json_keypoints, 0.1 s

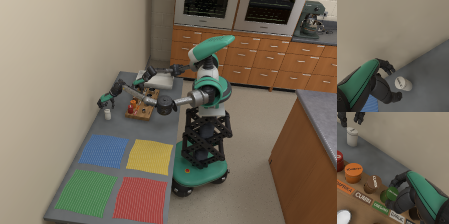R 551 -33 77, 0 9 -100, 100 -6 -1, 33, tips 15 21 124, 24 68 125, 6 70 125, -10 43 56, -22 42 51. L 716 217 107, 0 0 -100, -100 -5 0, 58, tips 15 -10 125, 24 -84 125, 6 -83 125, -10 -40 66, -22 -39 59. Base. Camera 235 1560 1190, 3 -78 -62, -99 -9 7
{"right": {"points": [551.4, -43.1, 196.2, 525.1, -31.1, 76.8, 577.8, -34.2, 76.5], "thumb": [15.3, 21.2, 124.4], "index": [23.9, 68.1, 125.4], "middle": [6.5, 69.7, 125.1], "ring": [-10.1, 43.0, 55.7], "little": [-21.9, 41.8, 50.7]}, "left": {"points": [716.5, 216.3, 226.8, 677.3, 214.8, 106.9, 755.5, 218.9, 106.8], "thumb": [15.1, -10.2, 124.6], "index": [23.9, -83.5, 125.2], "middle": [6.3, -83.3, 125.5], "ring": [-10.0, -40.3, 65.7], "little": [-21.6, -38.9, 59.4]}, "base": [0.0, 0.0, 0.000]}

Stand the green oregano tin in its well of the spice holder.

{"right": {"points": [551.8, -43.0, 194.7, 532.1, -31.5, 75.3, 571.4, -33.8, 75.0], "thumb": [15.3, 22.2, 124.4], "index": [23.9, 68.1, 126.4], "middle": [6.5, 69.7, 126.0], "ring": [-10.2, 43.3, 55.5], "little": [-21.5, 41.8, 50.6]}, "left": {"points": [716.7, 216.4, 226.6, 677.4, 214.8, 106.7, 755.8, 218.9, 106.6], "thumb": [15.1, -10.4, 124.6], "index": [23.8, -83.2, 125.2], "middle": [6.2, -83.4, 125.5], "ring": [-10.1, -40.3, 65.5], "little": [-20.8, -39.1, 58.9]}}
